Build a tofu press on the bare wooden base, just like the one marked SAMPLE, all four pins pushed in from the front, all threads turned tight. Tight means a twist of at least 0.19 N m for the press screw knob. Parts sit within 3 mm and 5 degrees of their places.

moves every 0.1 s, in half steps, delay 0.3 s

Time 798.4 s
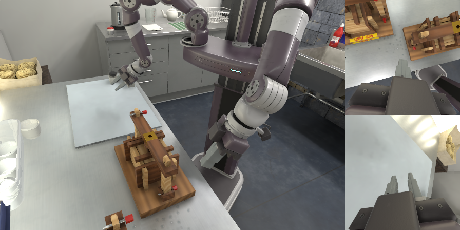C535 R428646515429570504436432536028e459537514 L524610345458591499499500600000e575517394

R502502609512500455500
R505502603506498456500
R507500583501496464500
R507498560499496475500
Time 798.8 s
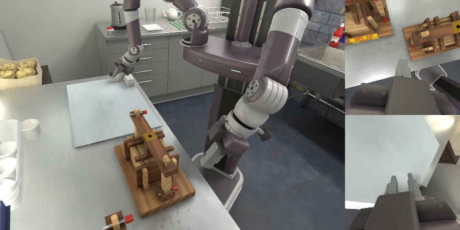C535 R426647539452587513418451529028e463528530 L524611345458591499499500600000e575517394

R505500546500496481500
R504498545499496484500
R505498546501496483500
R506500543500496486500
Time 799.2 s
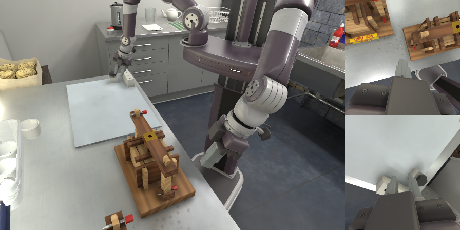C535 R427647554471595511408469526028e465526539 L524610345458591499499500600000e575517394

R503500536496496490500
R502498534495496492500
R504498533497494492500
R507500534501494490500
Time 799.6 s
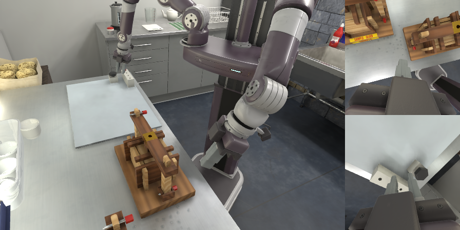C535 R427648562481598510405479523028e464528544 L524611345458591499499500600000e575517394

R507500538500494488500
R508500561506492482500
R510502581512490478500
R508502577513490480500
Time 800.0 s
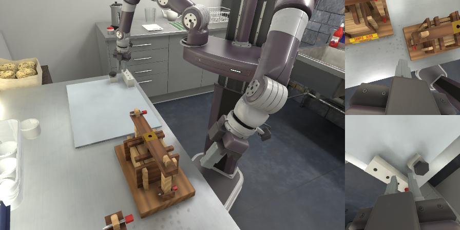C535 R428648570488599508403487519028e465530548 L524611345458591499499500600000e575517394

R507500557512492485500
R505498530509496492500
hold
hold
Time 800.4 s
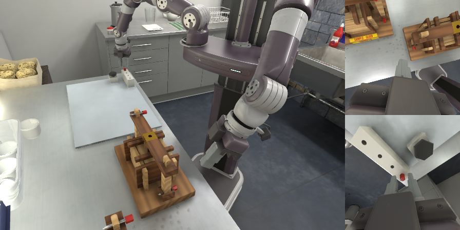C535 R429649585501599515401500511028e465537552 L524610345458591499499500600000e575517394

hold
hold
hold
R504498500 L504498500
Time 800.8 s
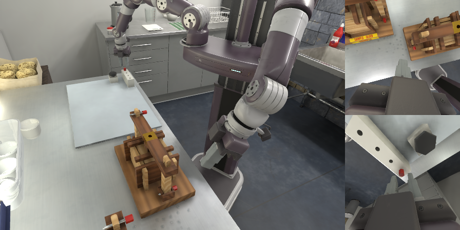C535 R429649586503598517401501511028e465538552 L524611345458591499499500600000e575517394

R506500499
hold
L504498500
hold
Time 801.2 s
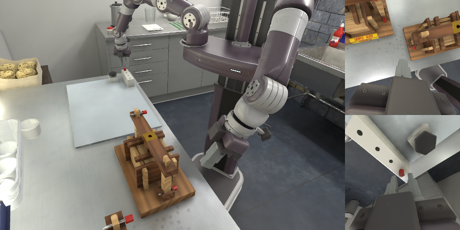C535 R429649586502598517401501511028e465538552 L524610345458591499499500600000e575517394

hold
R502504496
R501510494
R501518494
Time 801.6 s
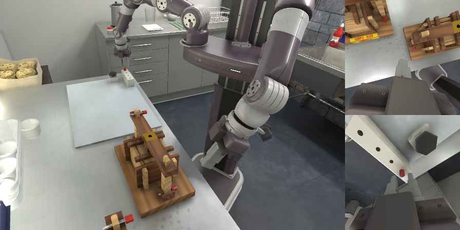C535 R430649586502598517401501511028e465538552 L525610345458591499499500600000e575517394

R502524496
R503522498
R502514499500500500500
R503506501
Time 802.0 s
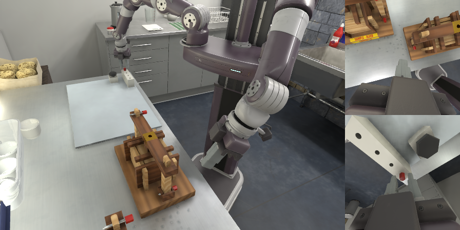C535 R429653585503598517401501511028e464541552 L525610345458591499499500600000e575517394

hold
R503500501500500500472
hold
hold
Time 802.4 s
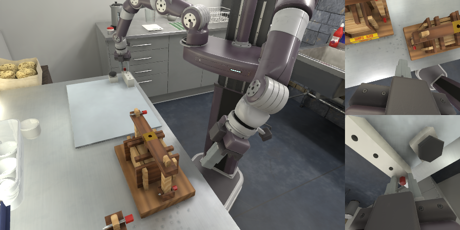C535 R429655585503598517401501511028e464543552 L525610345458591499499500600000e575517394

hold
hold
hold
R503488501
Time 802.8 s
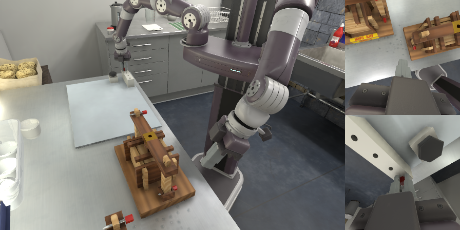C535 R429655585503598517401501511013e464543552 L525610345458591499499500600000e575517394

R503474501
R503456501
R504446500
R504442500
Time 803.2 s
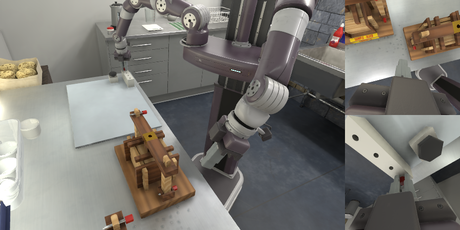C535 R429653585503598517401501511013e464541552 L524610345458591499499500600000e575517394

R503442493499500503500
R496442460490504518500
R489442422482508532500
R489452403489512540500
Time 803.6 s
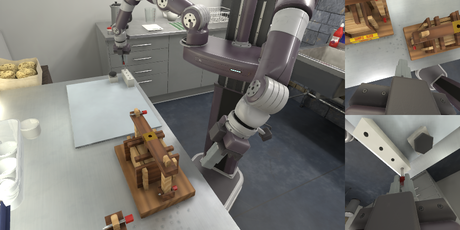C535 R429641584502598517401500511013e466531551 L525610345458591499499500600000e575517394

R494466403503514538500
R495478420506510532500
R496488437501506525500
R494494445499504522500
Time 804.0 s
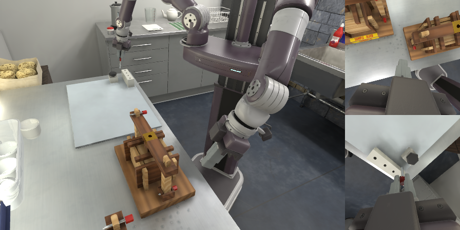C535 R427632566477596513405475519013e470515542 L525610345458591499498500600000e575517394

R496494448500504519500
R498494440500504523500
R498492414499504536500
R502492393495502545500
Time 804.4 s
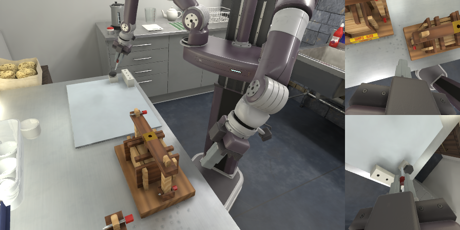C535 R426630554462591516412459523013e470512535 L524610345458591499499500600000e575517394

R503494385489500547500
R508496384485498540500
R513498386482498532500
R519500387482500523500
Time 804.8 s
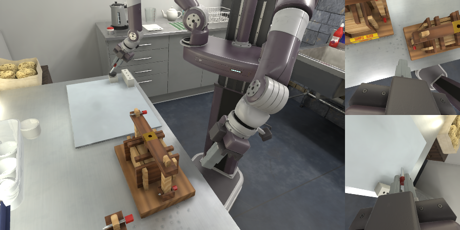C535 R426629533437577515428436526013e466515524 L525611345458591499498500600000e575517394

R526504390482504513500
R531506391485506507500
R537506392487508501500
R545504394487510499500
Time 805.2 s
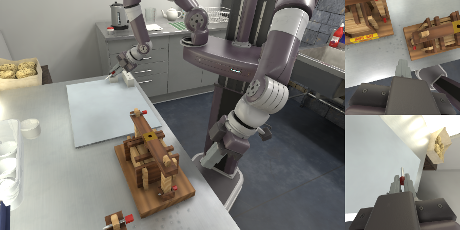C535 R430629508425566507440428536013e462523504 L525610345458591499499500600000e575517394

R552504399486510497500
R560506404485508498500
R567506407485508498500
R573504412483506496500
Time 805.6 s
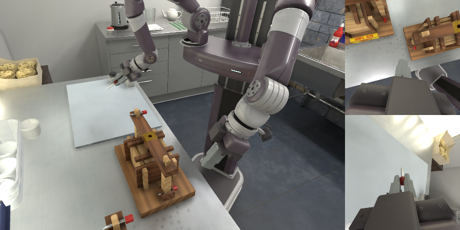C535 R439630486425566507444432547013e470524476 L525611345458591499499500600000e575517394

R577504416482504497500
R581504419481504500500 L501498502
R583502422479504501500
R584500424478502502500
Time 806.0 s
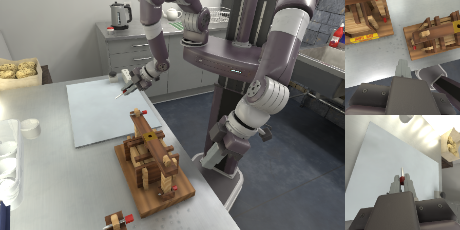C535 R454631467426567503446439558013e489524454 L525611345458591499499500600000e575517394

R585500425478500502500
R587498424476500503500
R584496424477500505500
R583492422475500506500
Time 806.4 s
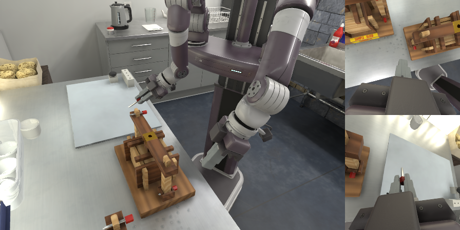C535 R472631450424565494449447568013e514525442 L525611344458591499499500600000e575517394

R577488419474500507500
R573486412472500508500
R566482409471498511500
R560480408472498512500
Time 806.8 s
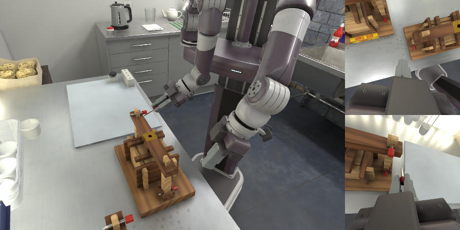C535 R490630433421559483452458577013e537527440 L525611344458591499499500600000e575517394

R557480403472498512500
R552482402470498512500
R546486400470498512500
R541488396471498514500
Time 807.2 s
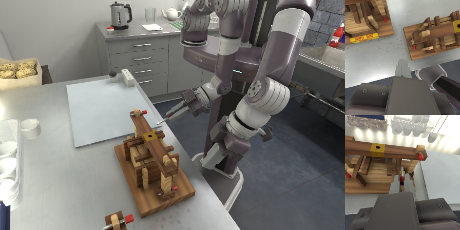C535 R504626413416547472455471585013e550531439 L525611344458591499499500600000e575517394

R536490395471496514500
R529494395471496511500
R521496397473496510500
R513498412476496510500
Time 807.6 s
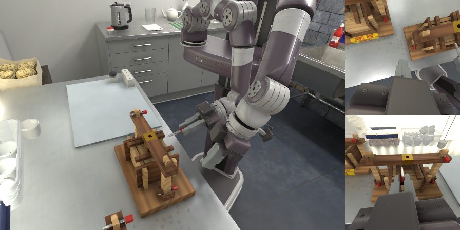C535 R514624390413532463457486589013e556542437 L525611344458591499498500600000e575517394

R506498435482496509500
R502498458489498505500
R498498482
R496498498
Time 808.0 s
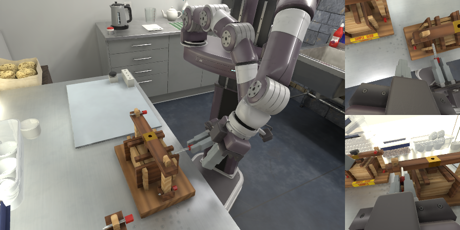C535 R518624371411520458457498590013e556557434 L525611344458591499498500600000e575517394

hold
hold
hold
hold
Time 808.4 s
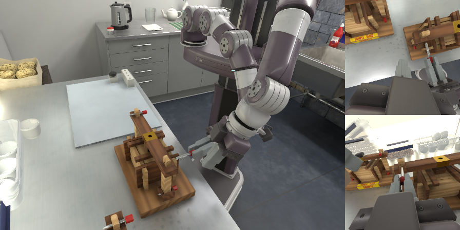C535 R519624369412518457456500590013e556559434 L525611345458591499499500600000e575517395

R496498505
hold
hold
hold
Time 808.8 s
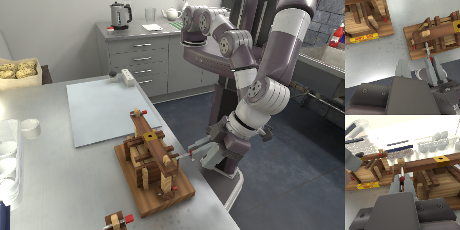C535 R518624369412518457456500590013e556559434 L525611344458591499499500600000e575517394

L483498518
L463498535501498497500
L440498551500496493500
L423498562500496493500
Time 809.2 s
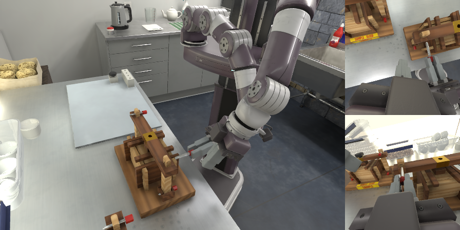C535 R518624369412518457456500590013e555559434 L524611346458591499499500600000e574517395

L416502569500494493500
L419506570500494496500
L428514562498496497500
L440526554501496497500
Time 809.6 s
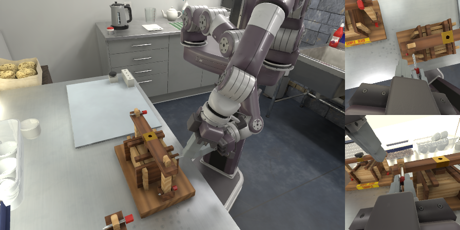C535 R518624369412518457456500590013e555559434 L508611358463593499495500600000e564516402

R497502499501500502500 L447538547501496497500
R493506497502500503500 L455542537499496498500
R485504495502500503500 L473536521
R482500494 L491528508500500500500
